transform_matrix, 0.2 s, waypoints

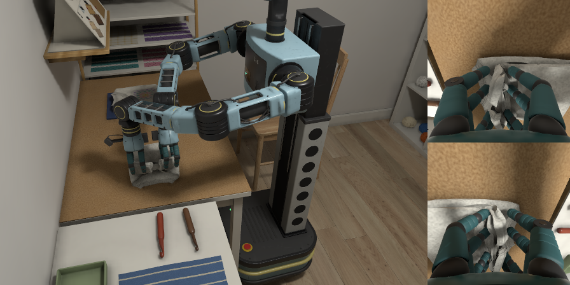R 455 105 826, 3 18 -98, -5 98 18, 28, tips 18 -22 131, 19 21 131, -19 22 131, -19 -22 131. L 567 102 826, -1 13 -99, -4 -99 -13, 28, tips 18 22 131, 19 -22 131, -19 -22 131, -19 22 131. Base. Camera 559 1079 1640, -21 -77 -60, -97 26 0
right matrix: -0.998 -0.052 0.028 0.455 -0.046 0.982 0.184 0.105 -0.037 0.182 -0.983 0.826; gripper: 0.028; thumb: 0.018 -0.022 0.131; index: 0.019 0.021 0.131; middle: -0.019 0.022 0.131; ring: -0.019 -0.022 0.131
left matrix: 0.999 -0.039 -0.010 0.567 -0.037 -0.991 0.126 0.102 -0.015 -0.125 -0.992 0.826; gripper: 0.028; thumb: 0.018 0.022 0.131; index: 0.019 -0.022 0.131; middle: -0.019 -0.022 0.131; ring: -0.019 0.022 0.131
base: 0.000 0.000 0.000

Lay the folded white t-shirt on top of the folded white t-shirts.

right matrix: -0.998 -0.052 0.029 0.454 -0.046 0.982 0.185 0.110 -0.038 0.183 -0.982 0.827; gripper: 0.036; thumb: 0.018 -0.025 0.131; index: 0.019 0.026 0.131; middle: -0.019 0.026 0.131; ring: -0.019 -0.025 0.131
left matrix: 0.999 -0.039 -0.010 0.566 -0.037 -0.991 0.126 0.108 -0.015 -0.126 -0.992 0.826; gripper: 0.036; thumb: 0.019 0.026 0.131; index: 0.019 -0.025 0.131; middle: -0.019 -0.025 0.131; ring: -0.019 0.025 0.132
